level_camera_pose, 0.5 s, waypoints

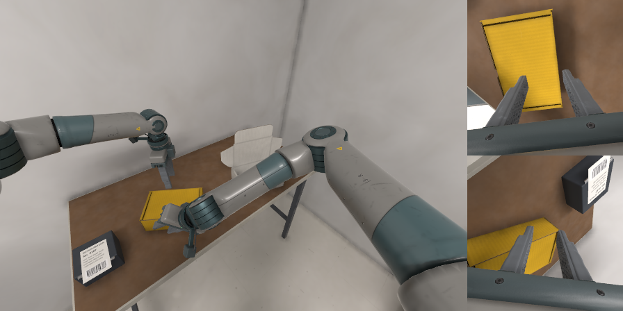R -234 564 333, -66 71 25, -75 -66 -9, 40. L -259 532 526, 0 100 0, -10 0 100, 60. Base. Camera 704, 0 61 79, 100 0 0
R442641333434571525425434491040 L435633381500600500490500600060 B500500500

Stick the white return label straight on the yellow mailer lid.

R420647317409539486459411518040
